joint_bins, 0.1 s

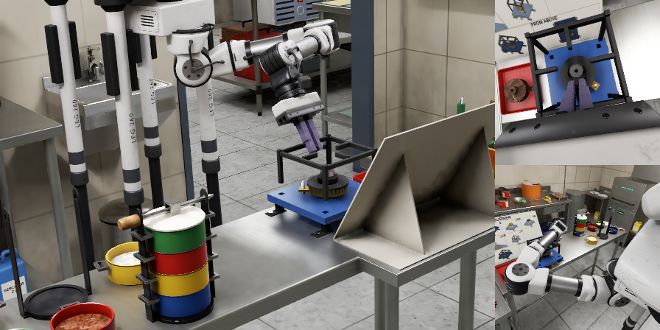R joints -47 99 82 121 109 78 -67, 759 -123 150, 54 -10 -83, -17 -99 0, 8. Torso joints 677. Camera 1888 -1534 760, -65 68 -34, 74 67 -5

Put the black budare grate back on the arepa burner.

128 127 130 128 130 127 128 0 128
